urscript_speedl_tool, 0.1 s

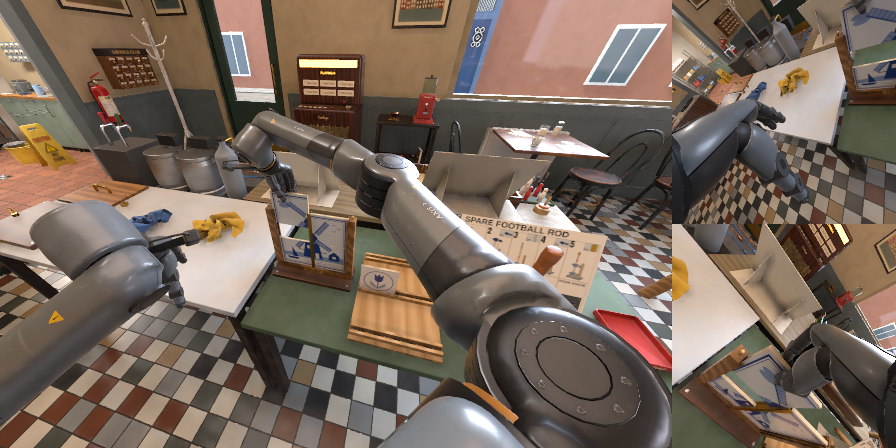R -169 374 634, 18 98 -3, 12 1 99, 1, tips 17 37 123, 24 56 125, 6 54 125, -13 52 121. L -321 365 291, 0 100 0, 53 0 -85, 96, tips 17 13 122, 29 -106 123, 6 -107 125, -18 -107 121. Base. Head -32 38. Camera 726, 0 61 79, 100 0 0

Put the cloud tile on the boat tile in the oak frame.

speedl(in_tool([0.028, 0.008, 0.150, 0.00, 0.00, 0.00]), a=5) # right
rq_move(255) # right
set_thumb([0.000, 0.000, 0.000]) # right
set_index([0.000, 0.000, 0.000]) # right
set_middle([0.000, 0.000, 0.000]) # right
set_ring([0.000, 0.000, 0.000]) # right
speedl(in_tool([0.000, 0.000, 0.000, 0.00, 0.00, 0.00]), a=5) # left
rq_move(0) # left
set_thumb([0.000, 0.000, 0.000]) # left
set_index([0.000, 0.000, 0.000]) # left
set_middle([0.000, 0.000, 0.000]) # left
set_ring([0.000, 0.000, 0.000]) # left
set_base([0.000, 0.000, 0.00])
set_head([0.00, 0.00])
